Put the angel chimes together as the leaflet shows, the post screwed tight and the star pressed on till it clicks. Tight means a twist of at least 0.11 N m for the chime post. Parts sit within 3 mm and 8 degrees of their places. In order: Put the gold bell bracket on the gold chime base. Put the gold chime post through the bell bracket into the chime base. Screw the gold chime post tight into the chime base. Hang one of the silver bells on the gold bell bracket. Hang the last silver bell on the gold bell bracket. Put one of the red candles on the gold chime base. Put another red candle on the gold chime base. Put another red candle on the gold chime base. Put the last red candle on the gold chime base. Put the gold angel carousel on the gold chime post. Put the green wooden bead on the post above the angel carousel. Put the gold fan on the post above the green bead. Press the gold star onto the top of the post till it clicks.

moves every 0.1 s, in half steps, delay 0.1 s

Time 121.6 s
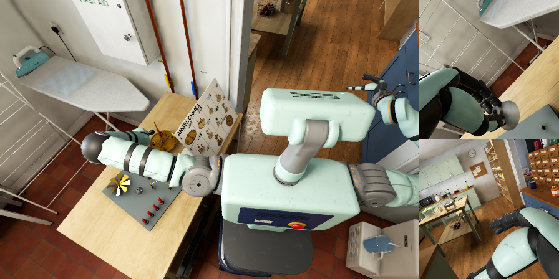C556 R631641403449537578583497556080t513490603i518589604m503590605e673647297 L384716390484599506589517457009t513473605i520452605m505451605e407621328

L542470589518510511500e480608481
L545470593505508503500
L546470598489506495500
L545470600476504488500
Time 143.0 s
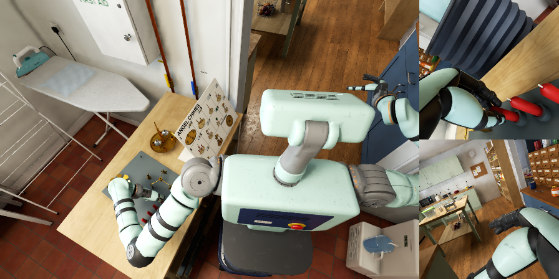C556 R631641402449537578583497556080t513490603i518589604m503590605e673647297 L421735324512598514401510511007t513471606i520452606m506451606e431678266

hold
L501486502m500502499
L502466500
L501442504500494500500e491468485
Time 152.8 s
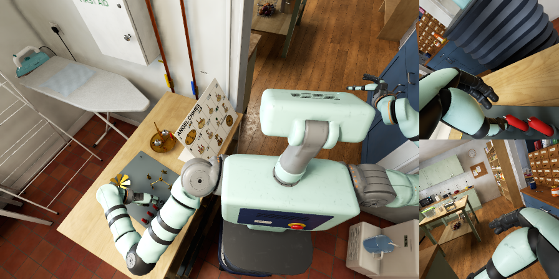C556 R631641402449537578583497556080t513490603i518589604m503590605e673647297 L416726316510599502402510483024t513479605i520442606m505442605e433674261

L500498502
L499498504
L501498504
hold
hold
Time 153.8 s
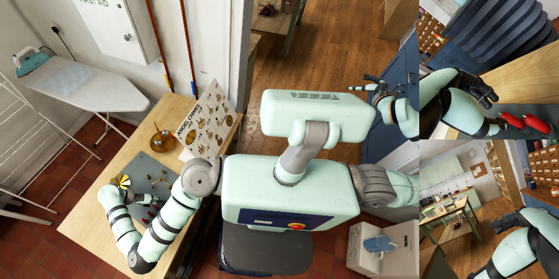C556 R631641402449537578583497556080t513490603i518589604m503590605e673647297 L416730316510599502402511483024t513479605i520442606m505442605e433676262

L500524502
L500516500
hold
L501500502
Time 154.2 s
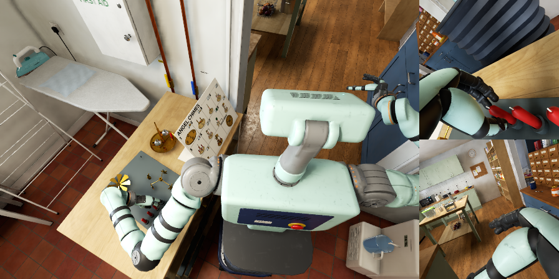C556 R630641402449537578583497556080t513490603i518589604m503590605e673647297 L415735316510599502402511483024t513479605i520442606m505442605e435679263

hold
hold
Lt500495500i500504500m500503500
Lt500493500i500506500m500505500
Li500506500m500505500
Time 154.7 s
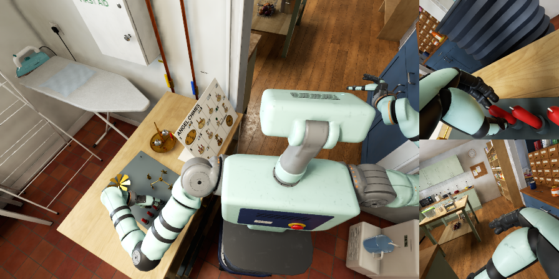C556 R631641402449537578583497556080t513490603i518589604m503590605e673647297 L415735316510599502402510483021t513477605i520444606m505444605e435680263

Lt500494500i500506500m500505500
Lt500494500i500506500m500505500
Lt500494500i500506500m500505500
Lt500497500i500507500m500506500
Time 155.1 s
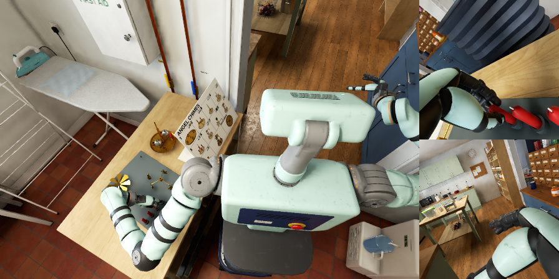C556 R631641402449537578583497556080t513490603i518589604m503590605e673647297 L415735316510599502402510483008t513471605i520451606m505449606e435680263

Lt500495498i499503499m500502499
Lt500493497
Lt500493497
L500494500
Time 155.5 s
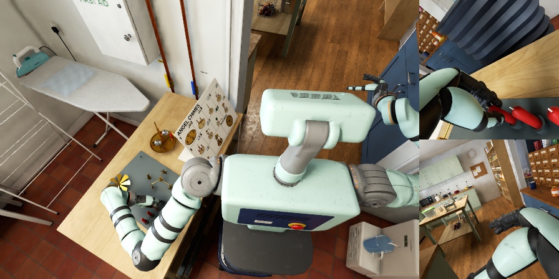C556 R631641402449537578583497556080t513490603i518589604m503590605e673647297 L415735316510599502402510483006t513470605i520452606m505450606e435680263

L500476500t501495499m500503499
L500454502
L500428510500494500500e485460484
L496412524501488502500e483456485
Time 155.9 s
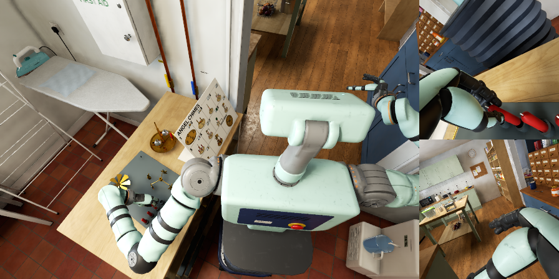C556 R630641402449537578583497556080t513490603i518589604m503590605e673647297 L415728317510600502402510483006t513470605i520452606m505450606e433676262

L491432553505482505500e478478507
L483460584506480510500e473510533
L479480602507480512500
L479492608509480513500
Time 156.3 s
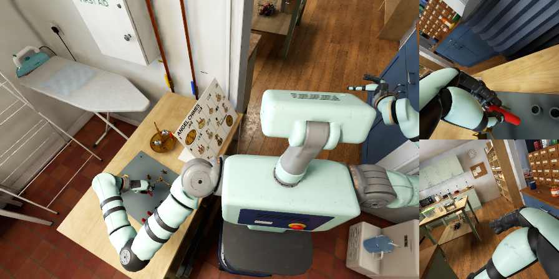C556 R631641402449537578583497556080t513490603i518589604m503590605e673647297 L413716330503600506405505470006t513470605i520452606m505450606e429672263

L479496608509480515500
L480496606509482515500e481542567
L482496607509482513500
L481496609507480512500
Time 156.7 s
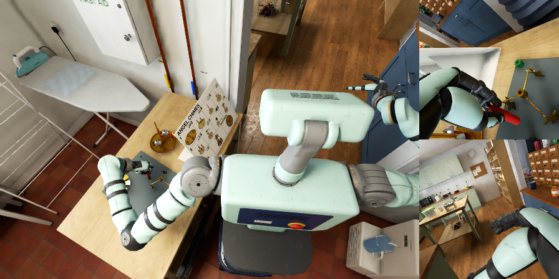C556 R630641403449537578583497556080t513490603i518589604m503590605e673647297 L408715353493599511409498458006t513470605i520452606m505450606e423679277

L479496608506480508500
L479494608505482503500e480518588
L477494608502484499500e481512594
L477496608501484494500e482504599
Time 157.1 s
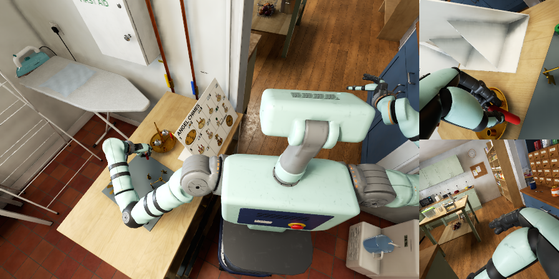C556 R630641403449537578583497556080t513490603i518589604m503590605e673647297 L403715377488598512416496446006t513470605i520452606m505450606e418684295

L477496608500482490500e485496601
L476494607499482489500e490490607
L477494608497482487500e497484613
L477494608497484487500e506480617
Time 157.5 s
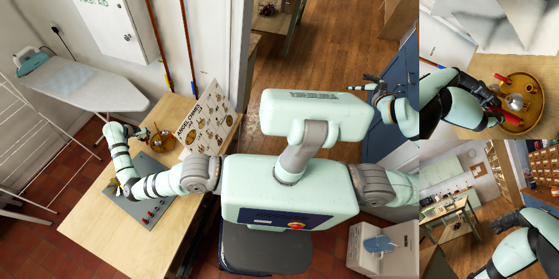C556 R630641403449537578583497556080t513490603i518589604m503590605e673647297 L398715400495599509423502436006t513470605i520452606m505450606e414683318

L477494608499484487500
L487494602499482487500
L527494581498480491500
L565498553499480496500
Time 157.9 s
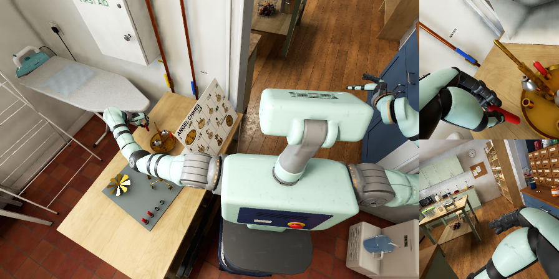C556 R630641403449537578583497556080t513490603i518589604m503590605e673647297 L396714423505600506433508426006t513470605i520452606m505450606e417676345

L566520525502482500500
L548540506502486500500
L525542500
L506534499
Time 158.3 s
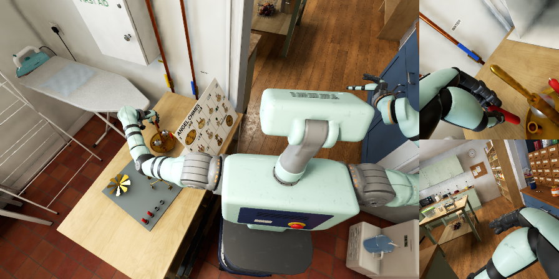C556 R631641403449537578583497556080t513490603i518589604m503590605e673647297 L408720428505600506442508419006t513470605i520452606m505450606e421683344

L500518500
L500504500
hold
hold
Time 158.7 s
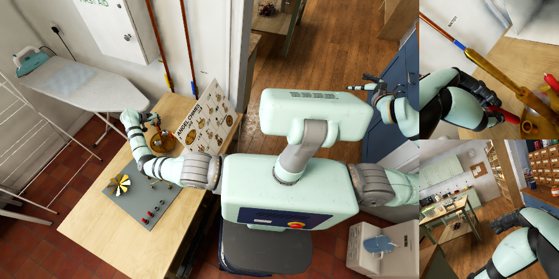C556 R630641403449537578583497556080t513490603i518589604m503590605e673647297 L408724428505600507442509419006t513470605i520452606m505450606e422685344

hold
hold
L501496496
hold
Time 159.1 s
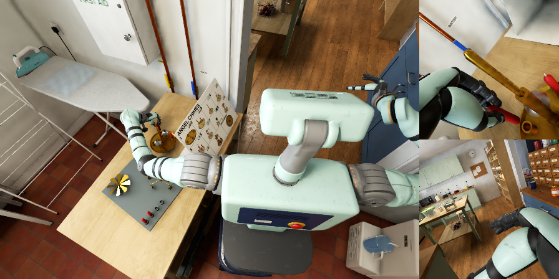C556 R631641403449537578583497556080t513490603i518589604m503590605e673647297 L408724428505600507442509419006t513470605i520452606m505450606e422685344

L499494496t499495498m500503498
hold
L500496498
hold
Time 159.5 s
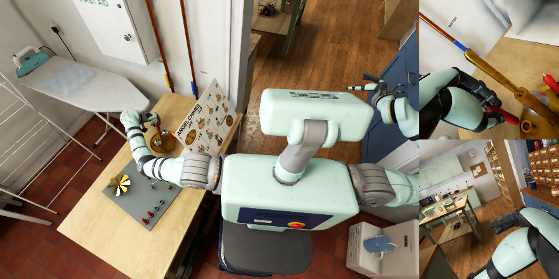C556 R630641403449537578583497556080t513490603i518589604m503590605e673647297 L408724428505600507442509419006t513470605i520452606m505450605e422685343

L500502498
L501514496
L499520496
L499518496
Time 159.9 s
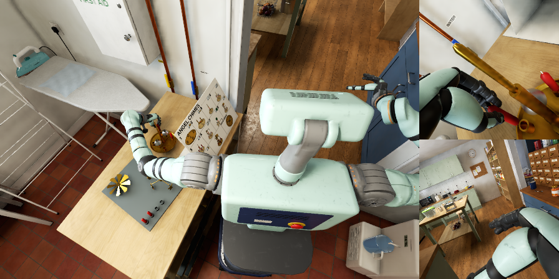C556 R630641403449537578583497556080t513490603i518589604m503590605e673647297 L408727428505600507442509419006t512470605i520452606m505450605e423685344

L499510498500500502500
L500502498
hold
hold
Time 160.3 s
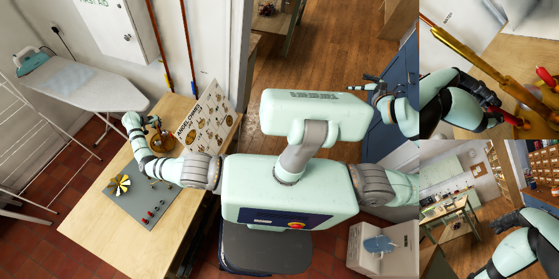C556 R630641403449537578583497556080t513490603i518589604m503590605e673647297 L408729428505600506442508419006t512470605i520452606m505450605e423686344

hold
L499502498
L499508498t501495499
L499512498
L500516498500500502500
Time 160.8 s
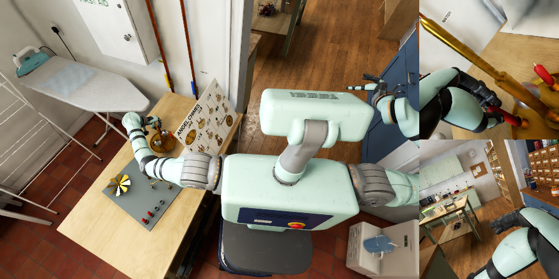C556 R630641403449537578583497556080t513490603i518589604m503590605e673647297 L407731427505600506442508419006t513470605i520452606m505450605e424686344

L502520499
L502520499
L500514498498500501500
hold
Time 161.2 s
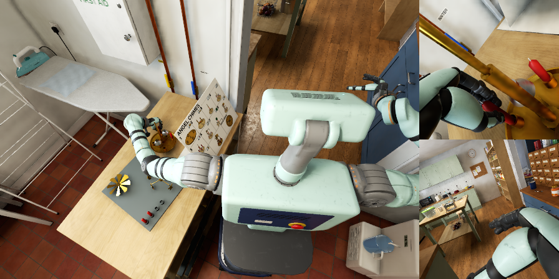C556 R631641403449537578583497556080t513490603i518589604m503590605e673647297 L408734427504600506442507419006t513470605i520452606m505451605e425687345

hold
L498488500500500498500m500501500
L498474500502500499500
L498468500502498499500
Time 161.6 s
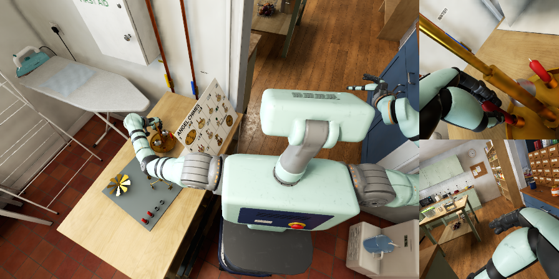C556 R631641403449537578583497556080t513490603i518589604m503590605e673647297 L408733428504600506442507419006t513470605i520452606m505450605e425687345

L500470498
L500480498502500499500
L500490498
hold
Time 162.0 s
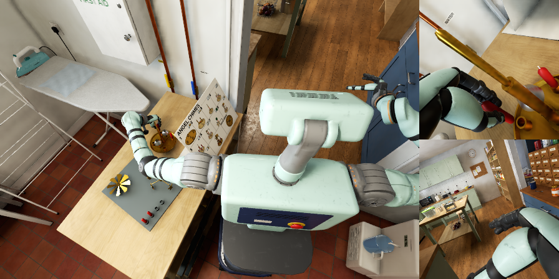C556 R630641403449537578583497556080t513490603i518589604m503590605e673647297 L407728428505600507442509419006t513470605i520452606m505450605e423686344

hold
L500508500497500497500
L502516500493500494500
L502518499495500495500
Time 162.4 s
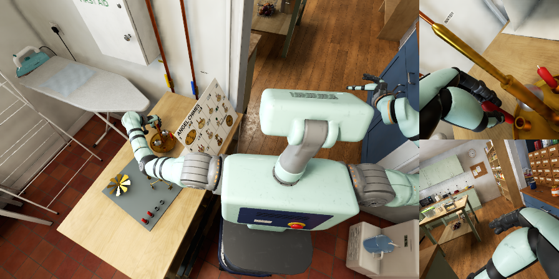C556 R630641403449537578583497556080t513490603i518589604m503590605e673647297 L408730428506600506442508419006t513470605i520452606m505450605e424686344

L502514499497500497500
hold
hold
hold
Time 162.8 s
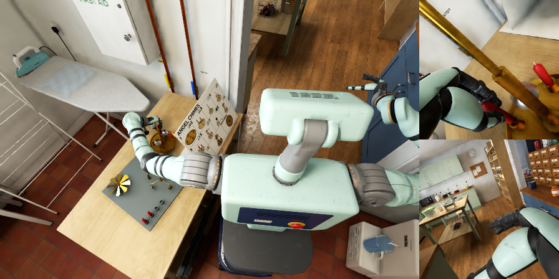C556 R630641403449537578583497556080t513490603i518589604m503590605e673647297 L408733428508600503443507418006t513470605i520452606m505450605e425686347

L499502496
L499508498
L500514498499500498500
L500516498
L500516500
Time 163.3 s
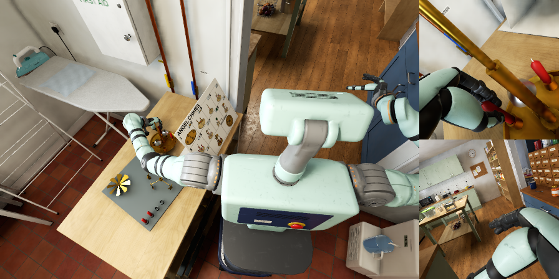C556 R630641403449537578583497556080t513490603i518589604m503590605e673647297 L408735428509600503443508418006t513470605i520452606m505450605e425686348

L500516500498500500500
L500508498
L500500498
hold
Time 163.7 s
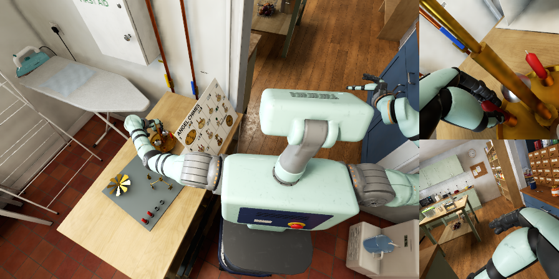C556 R630641403449537578583497556080t513490603i518589604m503590605e673647297 L408739428510599502443507418006t513470605i520452606m505450605e426686350

hold
Lt499496499
Lt500499500i500501500m500501500
Lt500501500i500499500m500499500
Lt500501500i500498500m500498500
Lt500502500i500498500m500497500
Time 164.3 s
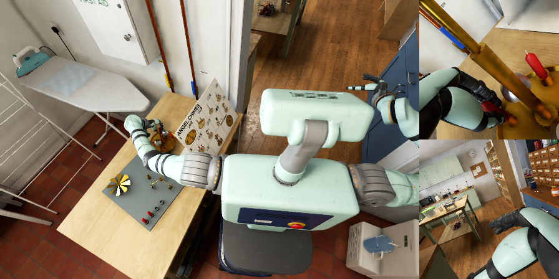C556 R631641403449537578583497556080t513490603i518589604m503590605e673647297 L408739428510600502443507418007t513470605i520451606m505450605e426686350

Lt500503500i500497500m500497500
Lt500506500i500494500m500494500
Lt500507499i500492499m500493500
Li500494499m500496500
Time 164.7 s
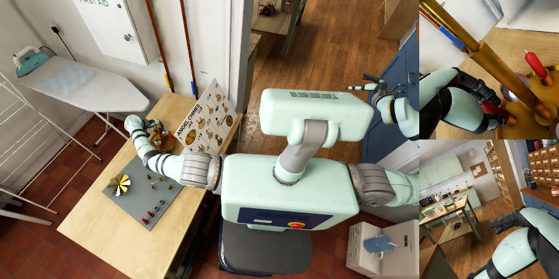C556 R630641403449537578583497556080t513490603i518589604m503590605e673647297 L408739428510600501443507418014t513474605i520448606m505446605e426686350

hold
hold
hold
L499492498
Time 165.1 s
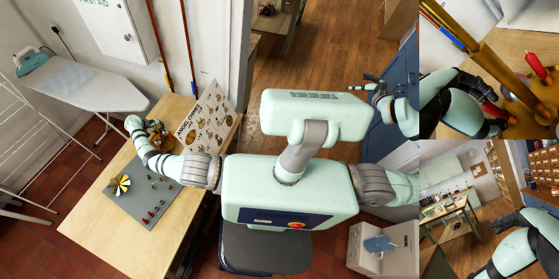C556 R630641403449537578583497556080t513490603i518589604m503590605e673647297 L408739428510599502443507418024t513479604i520442605m506442605e426686350

L499476498
L499454496
L491430487501506502500
L481414477501510504500
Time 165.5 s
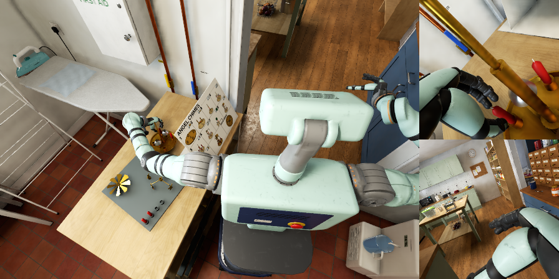C556 R630641403449537578583497556080t513490603i518589604m503590605e673647297 L407732428509600502442507419024t513479604i520442605m506442605e425685348

L468420455500516508500
L459432434501520511500
L459444418501522511500
L465456407501524511500
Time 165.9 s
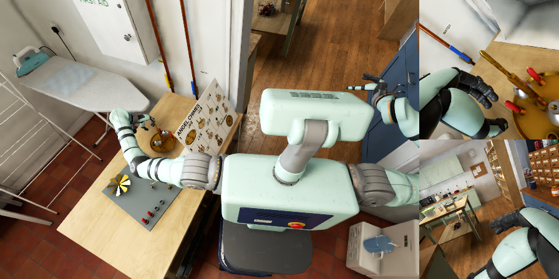C556 R630641403449537578583497556080t513490603i518589604m503590605e673647297 L400716417502600502432503426024t513479604i520442605m506442605e417680340

L475466401502524509500e478492422
L485474395502526509500
L496482392502526507500
L502488391501524504500
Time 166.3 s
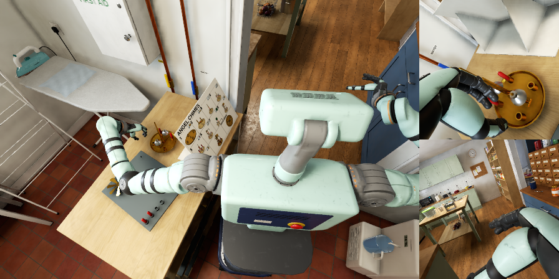C556 R630641403449537578583497556080t513490603i518589604m503590605e673647297 L394709395495600505420499440024t513479604i520442605m506442605e412677323

L508494393500522502500
L512500392500520502500
L516504393500518502500e518502412
L518506393498516500500e525504416
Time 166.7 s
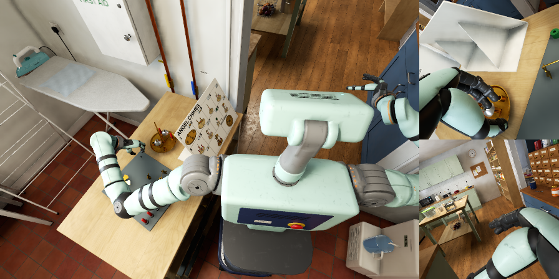C556 R630641403449537578583497556080t513490603i518589604m503590605e673647297 L396709372492599508412497453024t513479604i520442605m506442605e412677302

L522512394497516497500
L523514397497514497500
L523516397497512497500
L525518397495510495500
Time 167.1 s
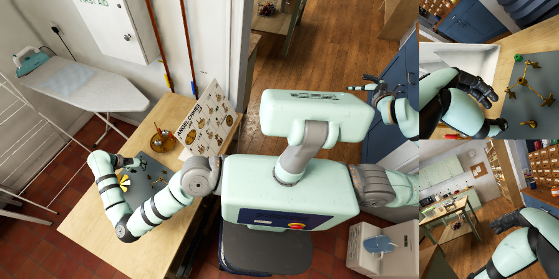C556 R630641403449537578583497556080t513490603i518589604m503590605e673647297 L401711349493599508407497463024t513479604i520442605m506442605e418677283

L525520399495508495500e546496431
L525524399495508495500e549498436
L525526399493506494500e550494440
L522528402491504494500
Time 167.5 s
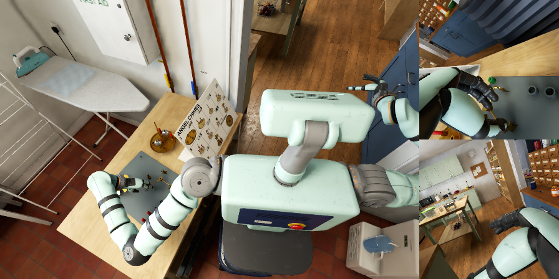C556 R630641402449537578583497556080t513490603i518589604m503590605e673647297 L406717327497600505405499469024t513479604i520442605m506442605e428676267

L519528414493504494500
L515530430493504496500
L508530459
L503528486
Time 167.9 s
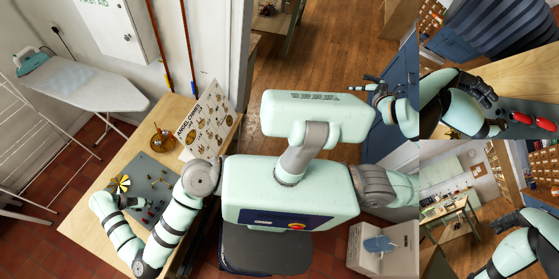C556 R631641402449537578583497556080t513490603i518589604m503590605e673647297 L410723309500600501404500471024t513479604i520442605m506442605e438675257

L500516500
L499504504
hold
hold
